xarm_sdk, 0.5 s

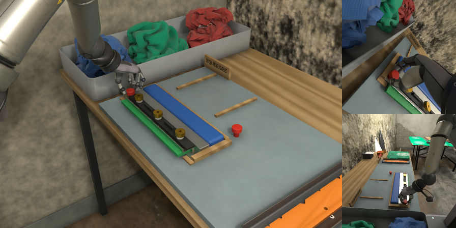R 472 74 55, 3 1 -100, 100 -1 3, 24, tips 11 20 104, 20 56 105, 3 58 105, -8 36 47. Base. Camera 85 -756 582, 44 69 -57, 83 -55 -3
arm.set_servo_cartesian([471.7, 73.6, 54.9, 178.1, -0.3, 89.2])
arm.set_gripper_position(257)
arm.move_thumb(11.5, 20.0, 103.9)
arm.move_index(20.5, 56.3, 105.2)
arm.move_middle(2.9, 57.7, 104.8)
arm.move_ring(-8.4, 35.9, 46.9)
base.move(0.0, 0.0, 0.0)

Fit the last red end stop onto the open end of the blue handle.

arm.set_servo_cartesian([479.9, 53.2, 76.0, 178.2, -0.4, 89.2])
arm.set_gripper_position(389)
arm.move_thumb(12.4, 14.1, 103.9)
arm.move_index(19.5, 63.6, 105.2)
arm.move_middle(5.3, 63.8, 104.7)
arm.move_ring(-8.4, 33.9, 54.3)
base.move(-0.1, 0.1, 0.0)
